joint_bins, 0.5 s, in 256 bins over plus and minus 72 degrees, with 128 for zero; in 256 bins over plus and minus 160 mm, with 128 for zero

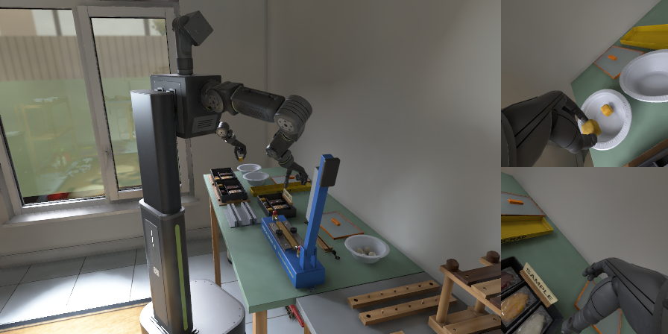R joints 16 88 -66 134 4 -58 102, 345 -360 143, 0 0 -100, 94 -34 0, 75, tips 13 -4 105, 20 83 106, 6 83 105, -9 34 55, -18 33 50. L joints 50 51 -81 95 42 -36 32, 537 188 107, 1 0 -100, -89 46 -1, 11, tips 13 -22 105, 13 -54 105, 5 -37 59, -8 -34 52, -17 -33 48. Torso joints 865. Base. Camera -680 -1140 652, 66 68 -32, 71 -70 -2

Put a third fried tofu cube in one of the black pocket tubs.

128 128 128 128 128 128 128 236 128 128 128 128 128 128 128 128 128 128 128 128 128 128 128 108 156 130 152 107 140 142 0 128 128 128 128 128 128 128 128 128 128 128 128 128 128 128 128 128 128 128
